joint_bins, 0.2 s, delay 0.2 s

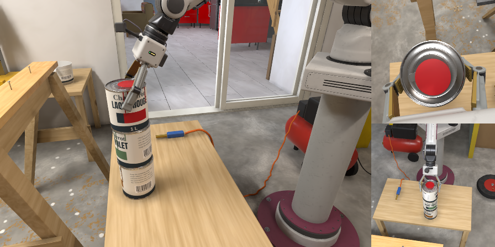R joints -51 62 58 0 30 1, 539 632 835, 32 39 -86, 77 -64 0, 113. Camera 51 1087 1092, 47 -75 -46, -85 -53 0

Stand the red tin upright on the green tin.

128 128 128 128 128 128 255
